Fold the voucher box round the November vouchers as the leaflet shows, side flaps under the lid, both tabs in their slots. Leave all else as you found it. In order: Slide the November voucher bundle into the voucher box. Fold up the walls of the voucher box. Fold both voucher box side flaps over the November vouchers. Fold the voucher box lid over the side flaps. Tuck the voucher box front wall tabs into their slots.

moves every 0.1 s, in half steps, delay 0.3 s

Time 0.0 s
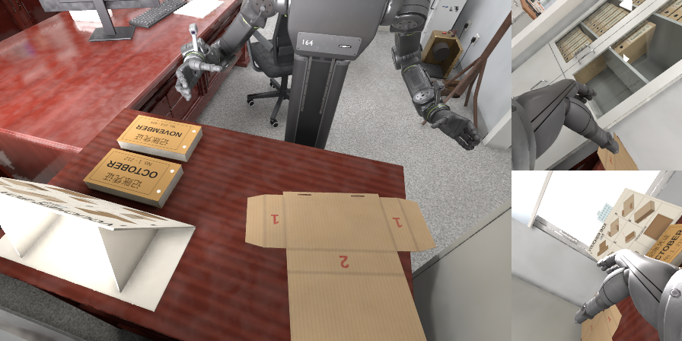C550 R467586397568483429429509430081t513490603i518589604m503590605r489590602l476588586e465629509 L631617383440484422420505560081t513510603i518411604m503411605r489410602l476412586e646623504

hold
R500494500 L500494500e500494500
R500480500e500480500 L500480500e500480500
R500462500e500464500 L500462500e500464500
R501450502e500452500 L501450502e498454501
R502448501e500448500 L501448502e500448500
R502456501e501454502 L500458500e502454499
Re502472501 L500474500e504470499
R500490500 Le502486499
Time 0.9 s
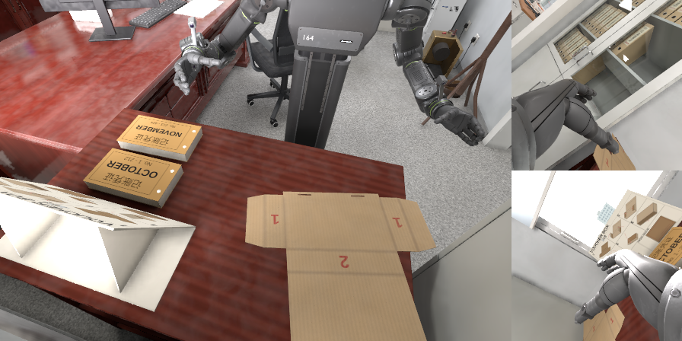C550 R467581397568483429429509430081t513490603i518589604m503590605r489590602l476588586e465624509 L631611383440484422420504560081t513510603i518411604m503411605r489410602l476412586e646618504

hold
hold
hold
B500496501
B502486503
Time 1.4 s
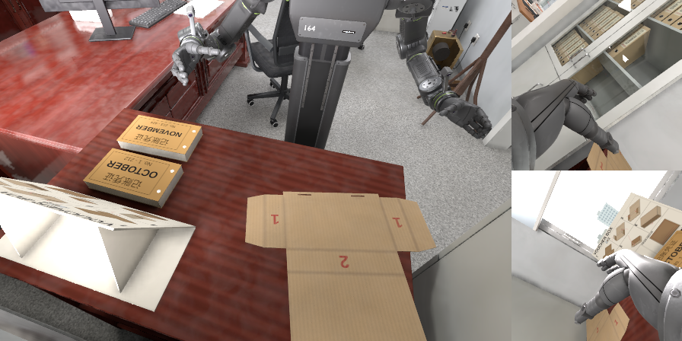C550 R467575397568483429429509430081t513490603i518589604m503590605r489590602l476588586e466618509 L631606383440484422420504560081t513510603i518411604m503411605r489410602l476412586e646612504

B504471506
B506458509
L488496501 B507449512
B508445513
B508446512
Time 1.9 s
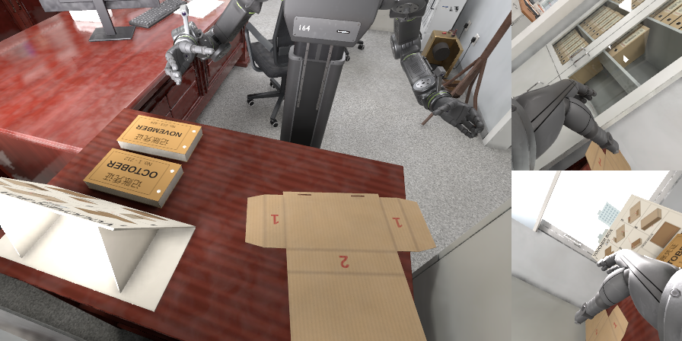C550 R461575397569483430430509429081t513490603i518589604m503590605r489590602l476588586e459618509 L625606385441484421420504559081t513510603i518411604m503411605r489410602l476412586e640612505

B507453510
B505464508
B503478505
hold
hold
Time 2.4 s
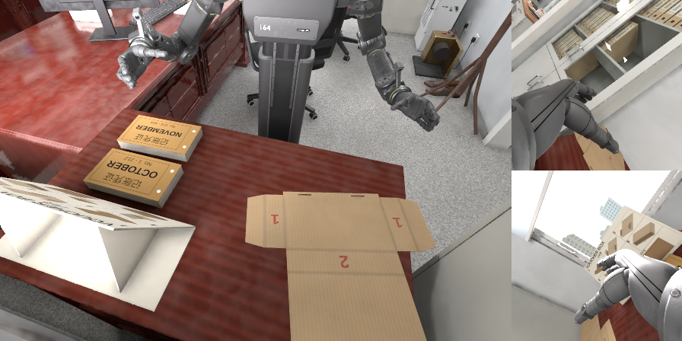C550 R434576394572482433433509426081t513490603i518589604m503590605r489590602l476588586e430618506 L599606389444484419417505556081t513510603i518411604m503411605r489410602l476412586e611612511

hold
hold
hold
hold
hold
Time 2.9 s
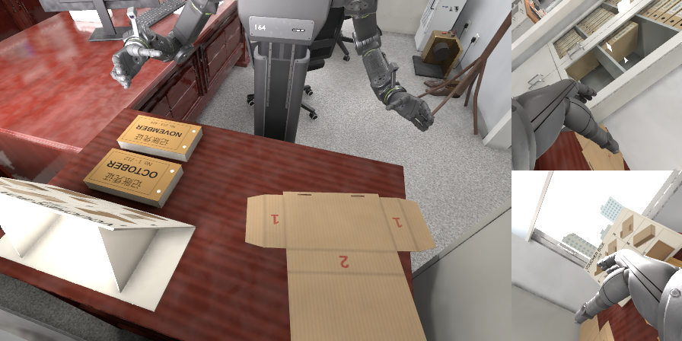C550 R434575394572483433434509426081t513490603i518589604m503590605r489590602l476588586e424618505 L598606390445484418417504555081t513510603i518411604m503411605r489410602l476412586e605612511

hold
hold
hold
hold
hold
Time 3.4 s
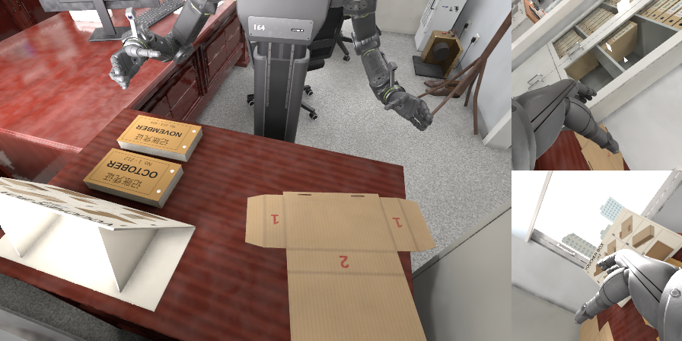C550 R433575394572483433434509426081t513490603i518589604m503590605r489590602l476588586e424618505 L597606390445484418417504555081t513510603i518411604m503411605r489410602l476412586e605612511

Li499500500m500508500r500503501
Li497500500m500529494r500520500l501510505
Li496500500m501546476r501549484l504536503
Li496500500m502541464r502550462l506553484
Lm502522468r502531458l504541461
Lr501509473l502517463
Lm500502493
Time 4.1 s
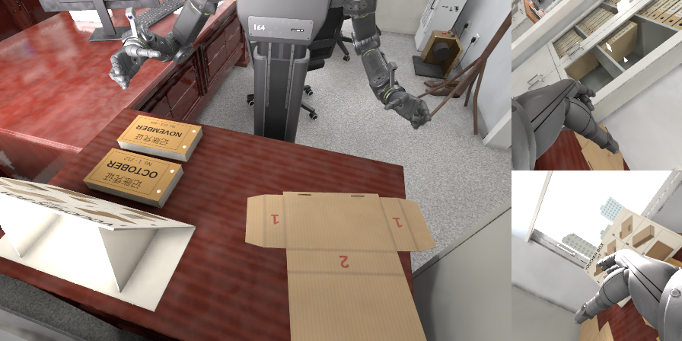C550 R433575394572483433434509426081t513490603i518589604m503590605r489590602l476588586e424618505 L597606390445484418417504555067t513510603i514411604m503451590r490448595l479438592e605612511

Lm500500495r500500495l501500495
Lm500500497r500499496l500500498
Ri499500500m500492500r500497501
Ri497500500m500471494r500480500l501490505 Lr500500499
Ri496500500m501454476r501451484l504464503
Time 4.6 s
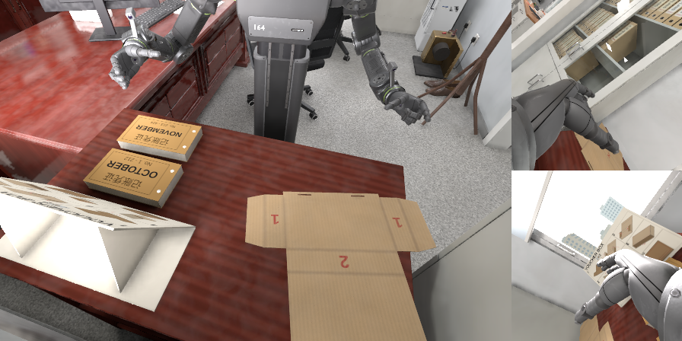C550 R433575394572483433434509426081t513490603i518589604m503590605r489590602l476588586e424618505 L597606390445484418417504555061t513511603i513411604m505463563r491467558l482468551e605612511

Ri496500500m502459464r502450462l506447484
Rm502478468r502469457l504459461
Rr501491473l502483463
Rm500498494l501498482
Rm500500495
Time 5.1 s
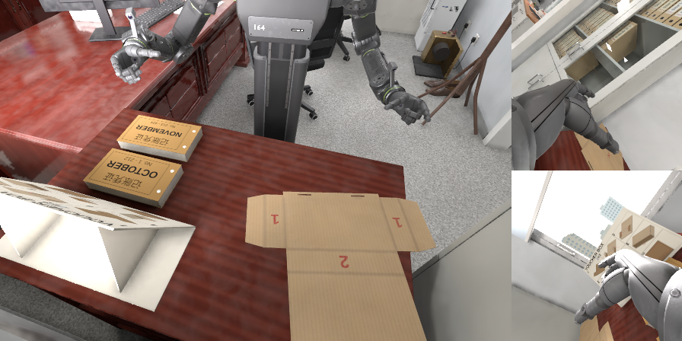C550 R433575394572483433434509426062t513490603i513589604m505540576r491536576l481540581e424618505 L597606390445484418417504555061t513511603i513411604m505463563r491466556l482467550e605612511

Rr500501497l500501498
R500498502499498496500m500500498r500501497l500501497
R500492502498496490500r500501497
R501486504495494483500e498498500
R501476506493492473500e496496503
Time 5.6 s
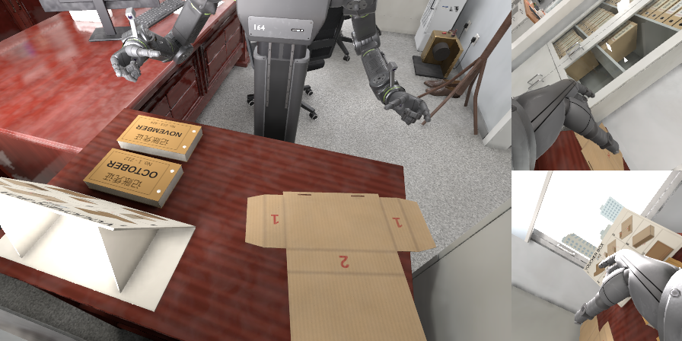C550 R433575394572482433434509426061t513489603i513589604m505537562r491533558l482533552e424618505 L597606390445484418417504555061t513511603i513411604m505463563r491466556l482467550e605612511

R498470509490488461500e495494505
R492462512488486449500e493494505
R482458512486486438500e491492506
R470456512486486427500e491492506
R456458513486486417500e491490506
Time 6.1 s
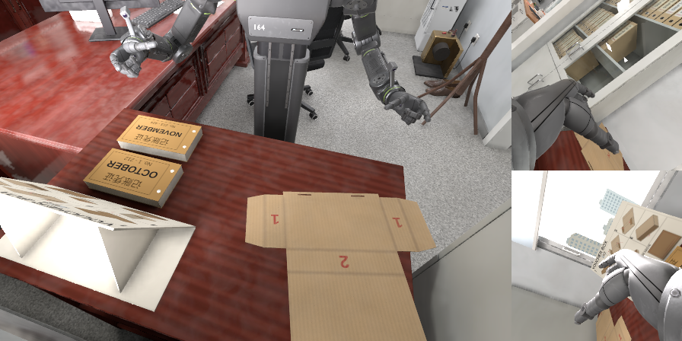C550 R432571395571466439441517421061t513489603i513589604m505537563r491534556l482533550e424617505 L597606390445484418417504555061t513511603i513411604m505463563r491466556l482467550e605612511

R439464512488488407500e489490506
R422472509491490398500e489488506
R405488504495492389500e487488507
R394510498500494382500e487486507
R387536493504496375500e487484507
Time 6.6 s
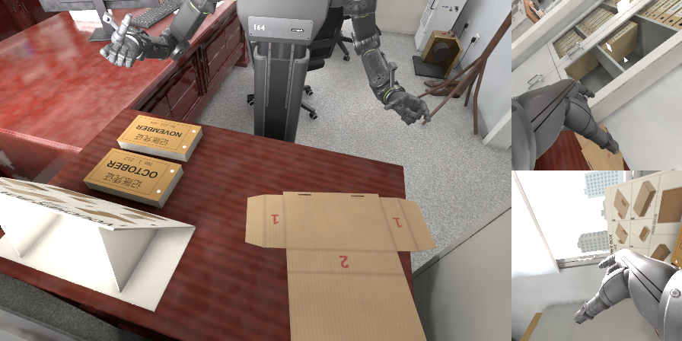C550 R423561398545426450466537414061t513489603i513589604m505537563r491534556l482533550e422615507 L597606390445484418417505555061t513511603i513411604m505463563r491466556l482467550e605612511

R388566487512500371500e485482507
R397594485520502370500e485484507
R414618486527502366500e483482507
R433640489533500363500e483480507
R451654497535502355500e481476508
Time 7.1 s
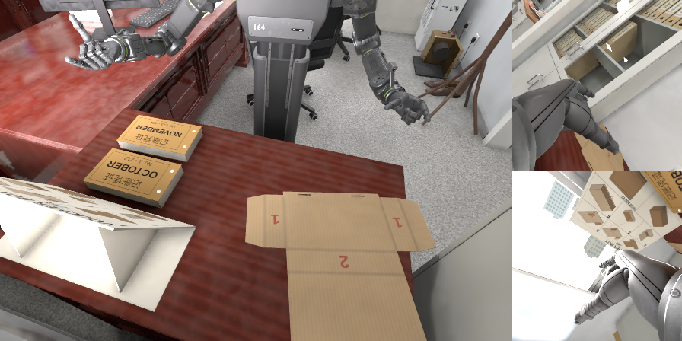C550 R397566397472419449510550414061t513489603i513589604m505537563r491534556l482533550e419612508 L597606390445484418417504555061t513511603i513411604m505463563r491466556l482467550e605612511

R461658510532508341500e477472507
R468652526527518324500e471466508
R477634541521534313500e469462506
R491604549517546315500e468460504
R505572548515554326500e470462502
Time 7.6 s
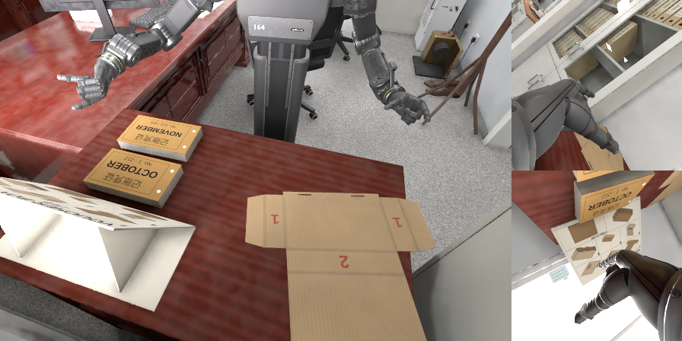C550 R382599395420496440556531423061t513489603i513589604m505537563r491534556l482533550e415608510 L597606390445484418417504555061t513511603i513411604m505463563r491466556l482467550e605612511

R517542546516558340500e472464501
R524518538517556356500e476466501
R527498534518552372500e478468500
R527486525517546389500e482472499
R525478522516540405500e484476499
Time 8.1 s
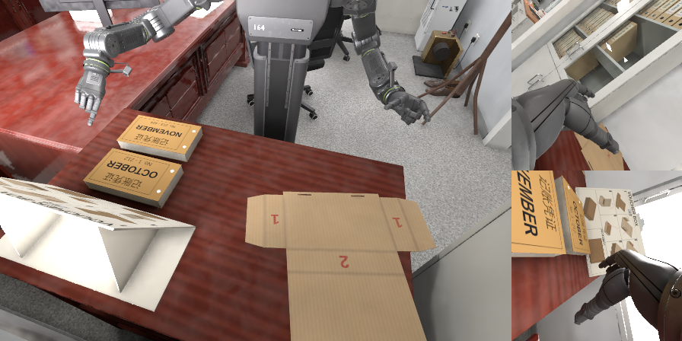C550 R382621406466588468527477407061t513489603i513589604m505537563r491534556l482533550e409601511 L597606390445484418417505555061t513511603i513411604m505463563r491466556l482467550e605612511

R521476516515532422500e487480498
R517476513513524439500e489484498
R512480508510518455500e492488500
R509486504505512473500
hold
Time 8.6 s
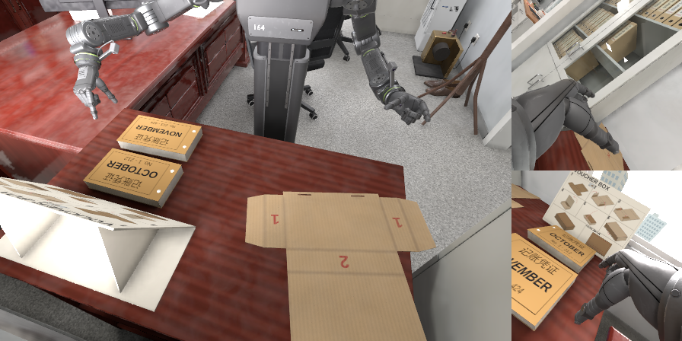C550 R390619412530594481481486403061t513489603i513589604m505537563r491534556l482533550e406595511 L597606390445484418417505555061t513511603i513411604m505463563r491466556l482467550e605612511

R504496501501502496500
hold
hold
hold
hold
hold
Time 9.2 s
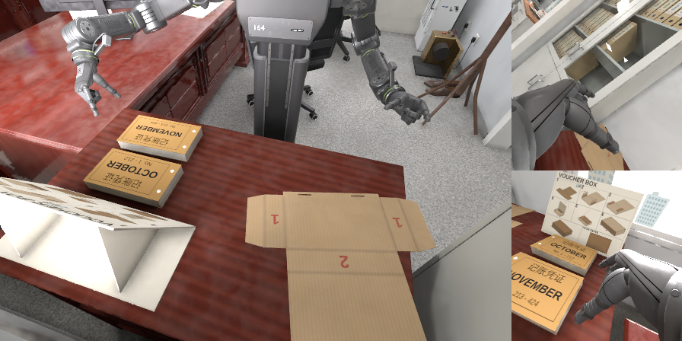C550 R391616412543588481473493404061t513489603i513589604m505537563r491534556l482533550e405593511 L597606390445484418417505555061t513511603i513411604m505463563r491466556l482467550e605612511

hold
R502498500
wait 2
R502502502t500505501i500492501 L462500485504508489500t500495501i500508501
R502506502 L423498468506518480500e373576465
R500510500t500505501 L390496460509524472500t500495501e345586446
R498512500t500504501i500497501 L378496460510526469500t500496501i500503501e379564442
R500510500t500509502i500492501m500500499r500500499l500500499 L377500465512526469500t500491502i500508501m500500499r500500499l501500499e429542449
R504508501t500502500i500499500r500499500l500499500 L378500469512526469500t500498500i500501500m501500500l501500500e468528451
R504508501t500505500i500495500r500500499l500500499 L379502474512526469500t500495500i500505500m500500499l500500499e489522453
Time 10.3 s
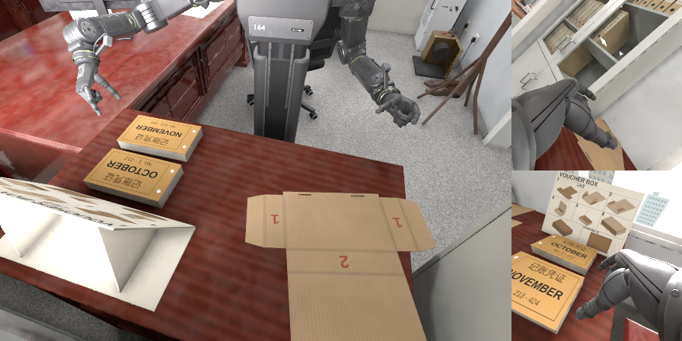C550 R392617413543588481473493404052t513494604i513581605m505537563r491534556l482533550e405594511 L587606386438491422422510562052t513506604i513419605m505463563r491466556l482467550e589622507

R502510502t500510501i500490501m500500497r500500498l500500498 L378502479512526469500t500490501i500509501m500500497r500500498l500500498e503520451
R502510500t500498499i500504499m500500501r500501500l500500501 L375502483512528467500t500502499i500496499m499500500r500500501l500500501e510518447
R502510500r500500501 L373504486512528467500m500500501r500500501l500500501e517518440
R502508500t500493498m500500502 L372504490512528467500t500507498e521516431
R502510502 L373506494512526469500e526516422
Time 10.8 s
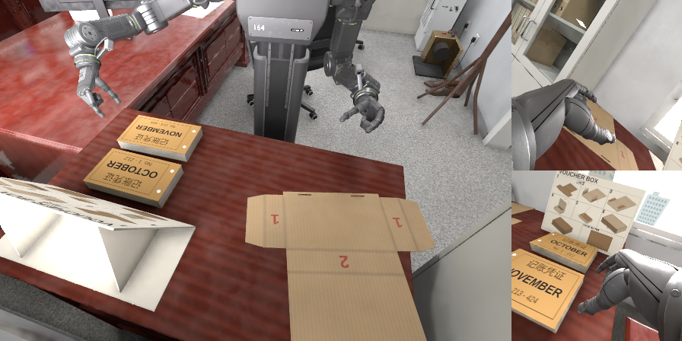C550 R391620413543588481473493404039t513503606i513573606m505537561r492534554l482533549e405594511 L559607379425513435438520576040t513497606i513427606m505463561r491466555l482467549e579629496

R502510502 L374508500512526469500e527514409
R502510502 L374510502512526469500e527512397
R502508502 L373512506510526468500e521506388
R502508502 L373512508510528468500e507500380
R500510502 L374514512510528468500e491496380
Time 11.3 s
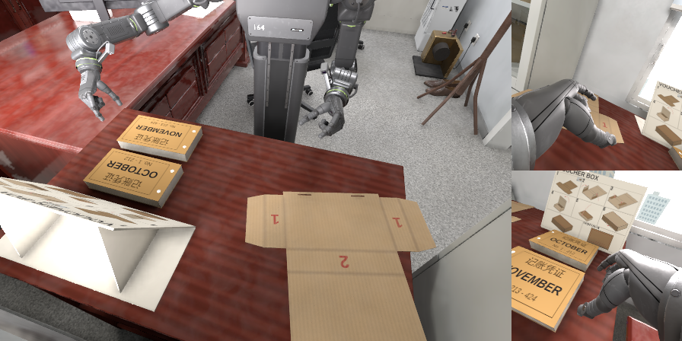C550 R391622412543588482473493404048t513498604i513581605m505537563r492534555l482532550e406595511 L531609378420536453459524588048t513502604i513419605m505463562r492466556l482467550e582633482

R500510502 L375516516512528469500e484488373
R502510502 L374518520512526469500e481478367
R502508502 L376522524512526467500e472468365
R502508502 L379526527512526467500e450468387
R502508502 L379530529512528467500e427472416
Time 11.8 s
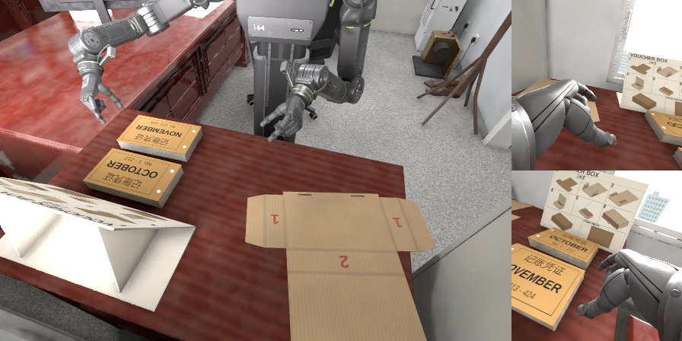C550 R391624412543588481473493404048t513498604i513581605m505537563r492534555l482532550e406596511 L504613380423557472483524596048t513502604i513419605m505463562r492466556l482467550e582633458

R502510502 L381534535512528469500e411474442
R502510502 L384540541510528469500e407476459
R502510502 L391548549510528469500e414476468
R502508502 L404552553511526471500e431468460
L437540541508518478500e457472466
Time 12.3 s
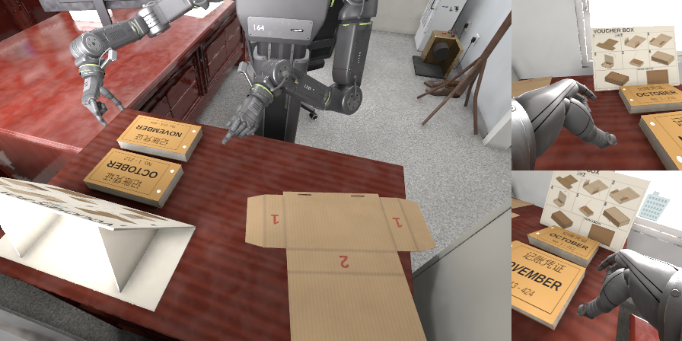C550 R391627412543588482473493404048t513498604i513581605m505537563r492534555l482532550e407596511 L478619385435576491506516598048t513502604i513419605m505463562r492466556l482467550e570627436

hold
hold
hold
hold
hold
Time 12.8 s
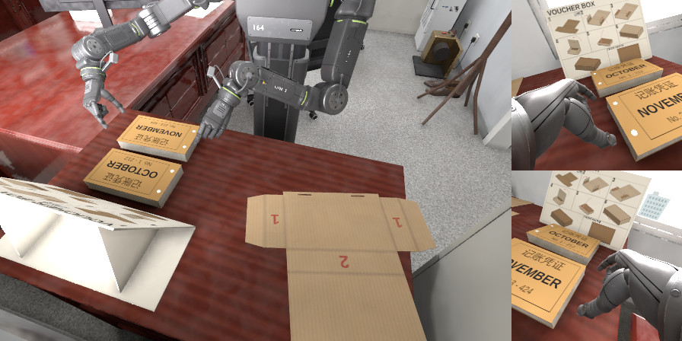C550 R391629412543588481473493404048t513498604i513581605m505537563r492534555l482532550e407597511 L460628394450586505523508597048t513502604i513419605m505463562r492466556l482467550e557622430

hold
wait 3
R515536501 L497538505
R526570499 L487570507
R534570496 L480572510e500504508
R536544495 L473544509e491492487
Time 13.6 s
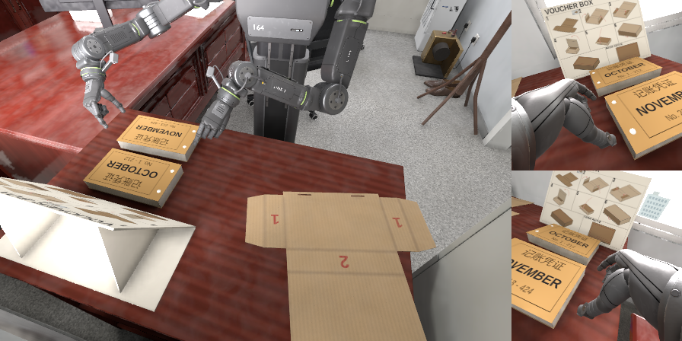C550 R391629412543588481473493404048t513498604i513581605m505537563r492534555l482532550e407597511 L460629395450587506524507597048t513502604i513419605m505463562r492466556l482467550e557622429

R533518494 L473518509e486484478
R531504494 L475504509e484484479
R522498496 L483498507e488484480
R512492500 L491494506e494486479
R508482500 L494482503e499480472
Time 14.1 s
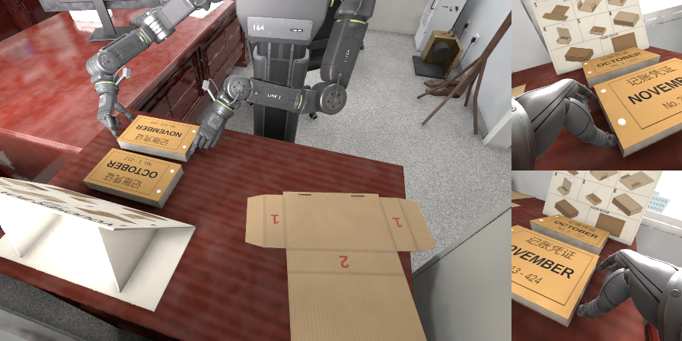C550 R398640411543588482473493404048t513498604i513581605m505537563r492534555l482532550e410601511 L455640396450587506523507597049t512502604i513419605m505463562r492466556l482467550e556622430

R510472500t506500501 L500472502t506500501e502476467
R522470496i504500501 L514470499t507500501i503500501e512480469
R539478492t508500501 L532478496t508500501i504501501
R562488486t509500500i505499501 L555486487500502502500t509500500
R583492478t510500500 L574490482t510500500i505501501
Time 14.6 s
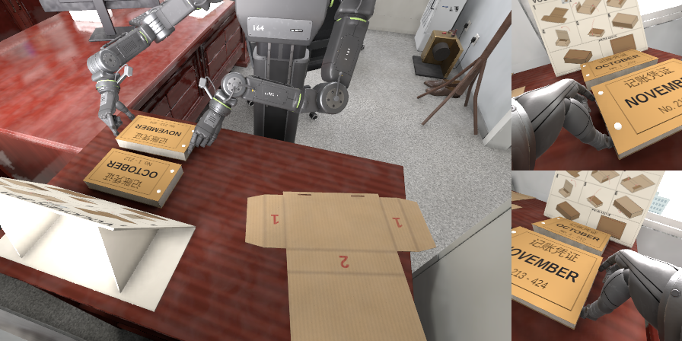C550 R399637411543588482473493404048t508498604i510581604m505537563r492534555l482532550e410601512 L454637396451587506523507597049t507502604i510419604m505463562r492466556l482467550e555618424

R603496472t510500500 L593494474t511500500
R616496467t511500500i505499501 L605496472t512499500i506501500e600496491
R624496466t512500500 L612496470t513499500e609490493
R628496465t513500500i506499501 L614496470e611484497
R628496465i506498500 L616496469t513500500i505502501e609482507
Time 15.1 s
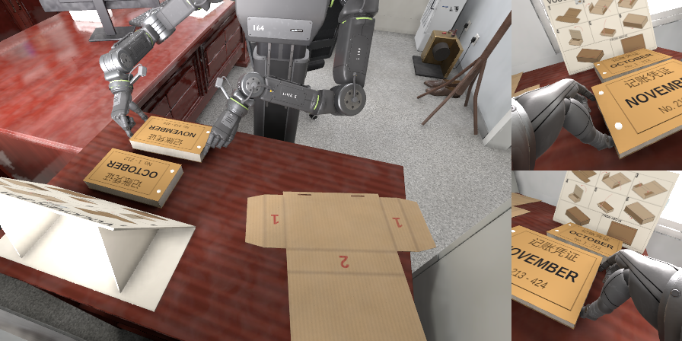C550 R413636407543589482473493404048t508498603i511581605m505537563r492534555l482532550e410602511 L468636392451587506524507597049t509502603i511419605m505463562r492466556l482467550e567618421

R630496465t514500500 L614496470t514500500e605482516
R627494463 L614496468
R627494459t514500500 L612496466500500502500t515500500
R623494454499498496500t515500499 L609496463500498502500i505503501
R620496446499496496500i505498501 L604496460500496502500t516500499
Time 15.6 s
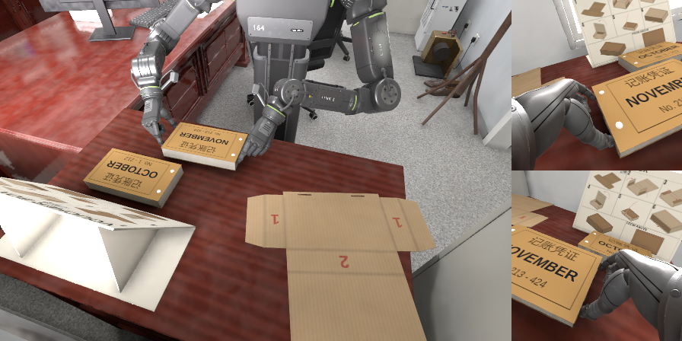C550 R438636399542589482473493404049t510498603i512582604m505537563r492534555l482532550e414609504 L493636384451587506524507597049t510502603i512418604m505463562r492466556l482467550e591615421

R615496439498494498500 L600496456500496502500t516499499
R611496434498492498500t516501500 L594496451500494502500
R607496431498492498500 L592496448500492502500e561454511
R604496427500492498500t516501500i505498501 L587494446498492502500t516499500i505503502e553454508
R601496423500492498500t517501500 L585496445498492502500
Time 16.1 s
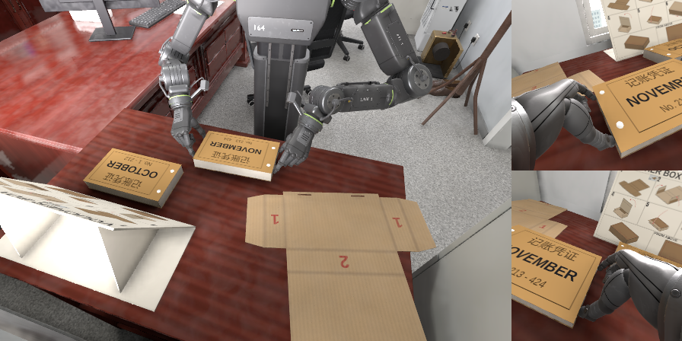C550 R461636388543589483475493403049t510497603i513581604m505537563r492534555l482532550e424621489 L517636375451587505522507597049t511502603i513419604m505463562r492466556l482467550e612607426

R599494422497492496500 L583494443498490502500i504503501
R599494420497490496500i505498501 L580494442500490502500t516498500
R596496418498490498500 L578494442500490502500
R596496416498490498500 L576496441498490502500t517498500
R596496416498490498500t516503500e559478405 L576496441498490502500
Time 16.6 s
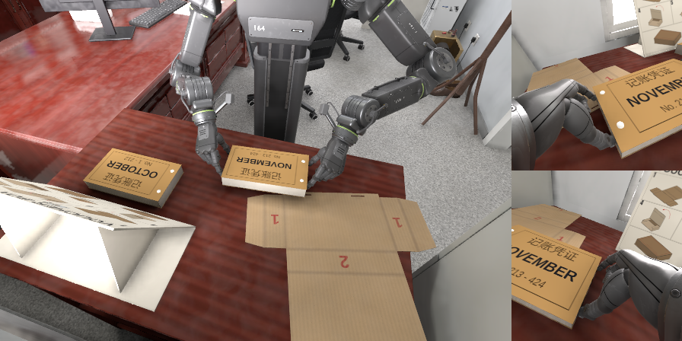C550 R480636372544589486481494402049t511497604i513580605m505537563r492534555l482532550e436626469 L537636362450587502516507598049t511503604i513420605m505463562r492466556l482467550e624597428

R596494418499490496500e538460401 L576496441498490502500
R594494419499490496500e521444396 L574494441498490502500t516497500
R592494419497490496500t515503500e527438399 L574494439498490502500
R591496421498492498500i504499501e550442409 L572494441498490502500
R588494428498492498500t515503500 L569494444500490502500
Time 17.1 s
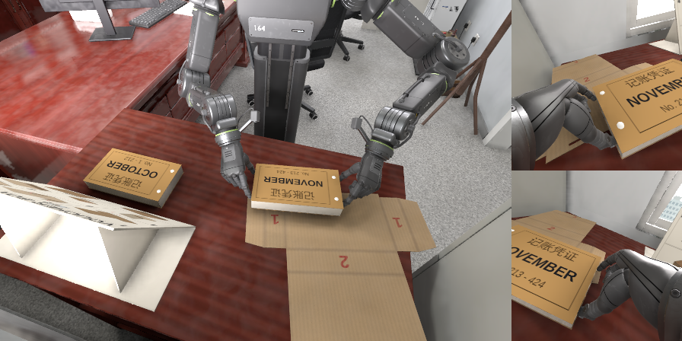C550 R498636354545589489489494401049t511497604i513580605m505537563r492534555l482532550e448623449 L556636348450587499509507599049t511503604i512420605m505463562r492466556l482467550e629590429

R584494437t515503500 L562494451500492500500t515496500i505501501
R570492450497494496500t515503500 L550494462498494500500i505501500
R556494463t515504500 L534496473498494500500t514495500
R537494481 L515496485i504502500
Rt514505500 Lt514495500
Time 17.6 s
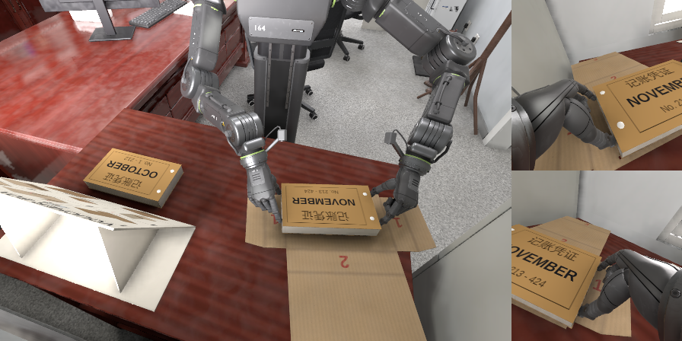C550 R515636338545589492495494400049t511498604i513581605m505537563r492534555l482532550e456611431 L573636336450587496503506600049t511503604i513419605m505463562r492466556l482467550e630586427

R513494502500500498500i504498500 Lt514495500
Rt514505500 Lt514494500
Rt514505500 Li503503501
Rt514505500 Lt514494500
Rt514505500i504497501
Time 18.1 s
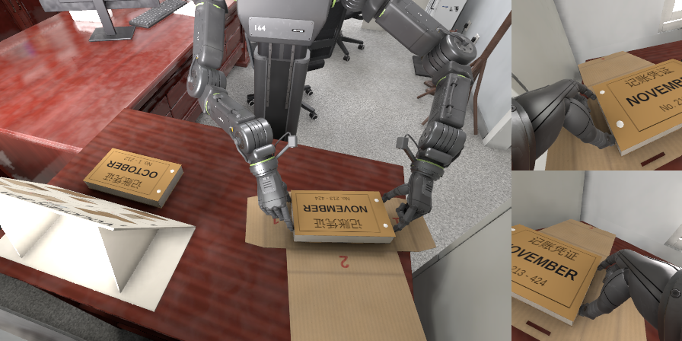C550 R520636334546589492497493400048t511499604i513582605m505537563r492534555l482532550e463608427 L578636332451587494501507600048t511501604i513418604m505463562r492466556l482467550e629586426

Rt514505500 Lt514494500
Rt513505500
Rt513506501i503497501 Li502503501
Lt514494501
hold
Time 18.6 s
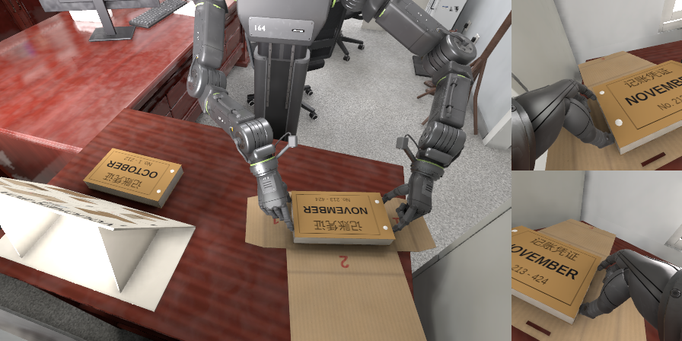C550 R520636334545589492497493400046t511501604i513581604m505537563r492534555l482532550e463607426 L578636332451587494501507600046t511499604i513419604m505463562r492466556l482467550e629586426

Ri503497501
hold
R509496502
R511506502t513503500 L490506500t514496500
R514518499 L491518498
R514524499500502498500 L491522498500502502500t514497500
R512522500t512503500 L489520498
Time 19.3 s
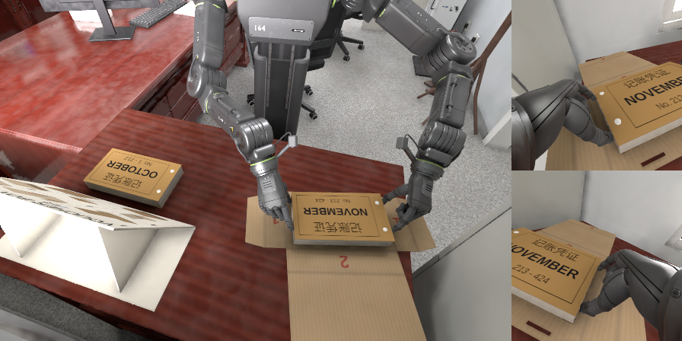C550 R520636334545589492497493400044t511502604i513581605m505537563r492534555l482532550e463607426 L578636332451587494501507600044t510498604i513420605m505463562r492466556l482467550e629586426

L490518500
R511512502t512502499i503497500 L488512502t513498500i502501501
R506508511t512502500 L483508509
R499504525 L476502521
R488502541502502498500 L466502535500502502500t512499500i502502500
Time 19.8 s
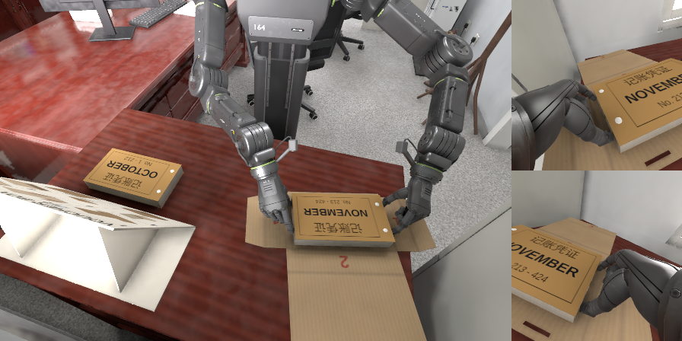C550 R520639333546589492496493400044t511502604i513581605m505537563r492534555l482532550e464607426 L578639332451587495502507600043t511497604i513420605m505463562r492466556l482467550e628588426

R478500555500504498500i502497501 L457500549
R469500569500506498500 L447500561500504502500
R464500576t512500500i502497501 L442500568500504502500t513500500
R463500581502506498500 L441500573498506502500
R461500583t512500500 L439500573t513500500
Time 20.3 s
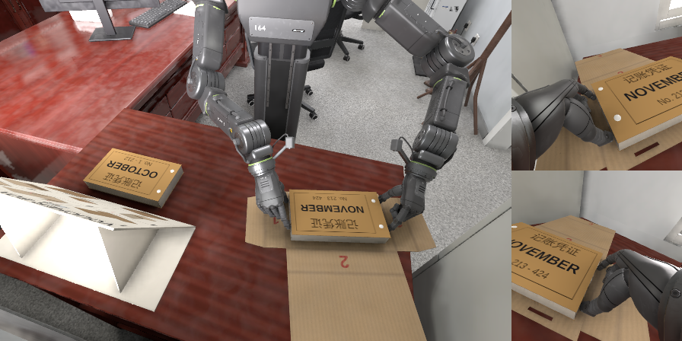C550 R518640338545589492495493400042t511504604i513581604m505537563r492534555l482532550e460612430 L576640336450587495502507600044t510497604i513418605m505463562r492466556l482467550e630587428

R461500585502506498500i502498501e447530563 L439500575500506502500i502503501
R459500585t512499500 L439500575500506502500
R459500585502506498500 L439502575500506502500
R461500583 L439502575500506502500
R464500578502504498500 L443500572i502503500e501512514
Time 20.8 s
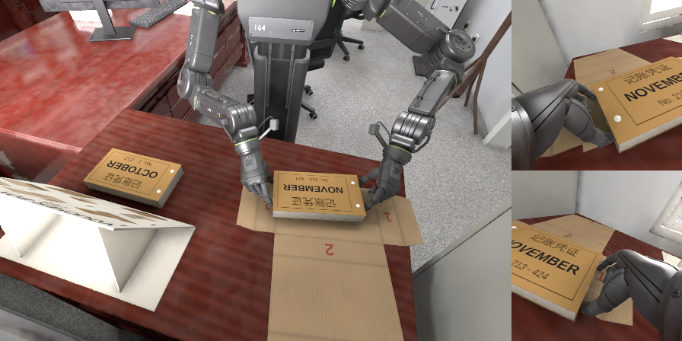C550 R508640354545589489491493401043t510503604i513580605m505537563r492534555l482532550e449620444 L566640350450587496506507600044t510498604i512419605m505463562r492466556l482467550e633587434

R467500572502504498500t512498500i502499500 L447500565500504502500
R474500558 L453500554t513500500
R480500545502502498500t512498500 L463500542i503503501
R477496531502502498500 L487496527500502502500
R473490519 L507490513
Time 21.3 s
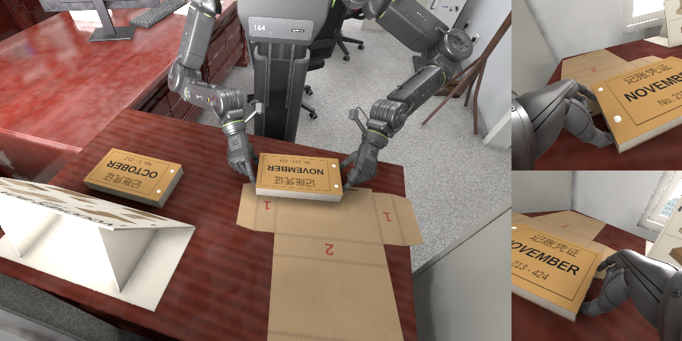C550 R499640371545589488488492401043t510503604i513580605m505537563r492534555l482532550e438623458 L556640364451587498509507599045t510498604i512419604m505463562r492466556l482467550e635589438

R476488511i502500500 L513488506
Rt507499500i499501500 L511490502i499499500
Lt504499500i498497499
Ri498501500
Rt496499500
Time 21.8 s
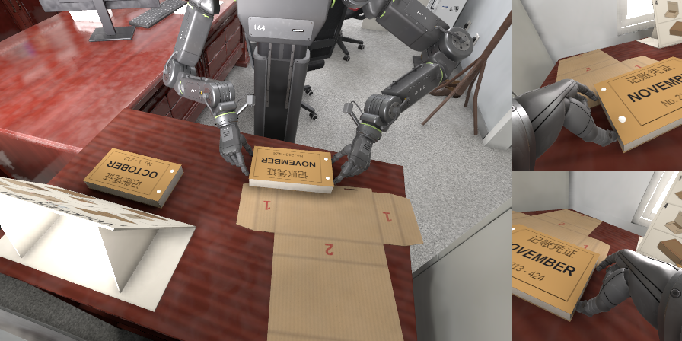C550 R493639377545588487486493401044t518501604i514579605m505537563r492534555l482532550e433623464 L555639369450587499511507599044t518499604i515422605m505463562r492466556l482467550e636588440

Rt493498500 Lt500499500
Lt499499500
Rt496498500 Lt498499500
R496500501 L497498505t494503500
R494500501 Lt494504500
